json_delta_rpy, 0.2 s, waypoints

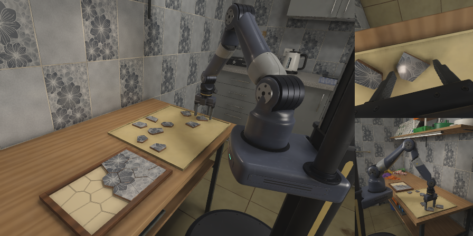R 291 -413 33, 0 0 -100, -96 29 0, 82. Base. Camera 277 659 479, 14 -90 -41, -98 -19 8

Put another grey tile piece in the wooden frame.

{"arm": {"position": {"x": -0.5, "y": 0.8, "z": -8.3}, "rotation": {"roll": 0.0, "pitch": 0.0, "yaw": -0.3}}}
